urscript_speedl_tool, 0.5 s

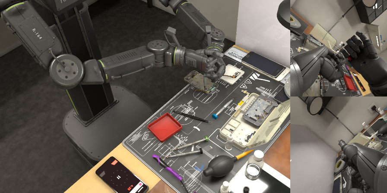R 171 600 685, 94 -1 34, 34 1 -94, 0, tips 46 84 65, 19 39 48, 4 38 45, -11 35 39, -24 36 54. L 115 676 660, -72 0 -70, -70 0 72, 0, tips 14 -29 91, 16 -47 93, 6 -36 62, -9 -34 55, -18 -33 50. Base. Camera 763, -8 75 66, 99 11 0

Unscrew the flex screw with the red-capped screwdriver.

speedl(in_tool([0.000, 0.000, 0.000, 0.00, 0.00, 0.00]), a=5) # right
rq_move(255) # right
set_thumb([0.000, 0.000, 0.000]) # right
set_index([0.000, 0.000, 0.000]) # right
set_middle([0.000, 0.000, 0.000]) # right
set_ring([0.000, 0.000, 0.000]) # right
set_little([0.000, 0.000, 0.000]) # right
speedl(in_tool([0.000, 0.000, 0.000, -0.01, 0.00, 0.00]), a=5) # left
rq_move(254) # left
set_thumb([0.002, -0.007, -0.006]) # left
set_index([0.004, 0.018, -0.005]) # left
set_middle([0.000, 0.000, -0.005]) # left
set_ring([0.000, 0.000, -0.006]) # left
set_little([0.001, 0.000, -0.003]) # left
set_base([0.000, 0.000, 0.000])
